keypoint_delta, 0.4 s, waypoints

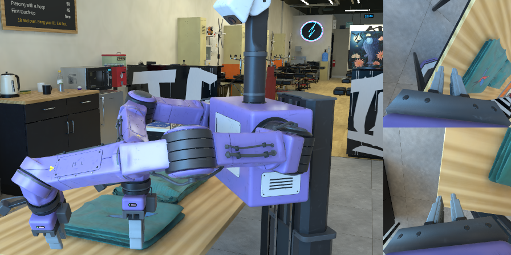R -128 446 934, 0 100 0, 4 0 100, 20. L -317 444 935, 2 88 47, 3 -47 88, 19. Base. Camera 1346, 0 18 98, 100 0 0

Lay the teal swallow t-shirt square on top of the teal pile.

R500500500 L500500500501499500501499500 B526497354
